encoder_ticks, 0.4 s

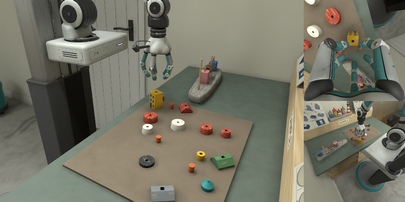R joints -4 8 138 1 34 -91, 403 25 977, 0 1 -100, -6 100 1, 55, tips 0 -36 147, 34 -11 147, 21 28 147, -21 28 147, -34 -11 147. Torso joints 730. Base. Camera 741 -794 1292, -36 82 -44, 91 41 1
2007,2134,3623,2062,2436,1015,55,0,-36,147,34,-11,147,21,28,147,-21,28,147,-34,-11,147,730,0,0,2048

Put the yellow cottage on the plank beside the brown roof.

2024,2154,3636,2049,2402,1020,55,0,-36,147,34,-11,147,21,28,147,-21,28,147,-34,-11,147,730,0,0,2048
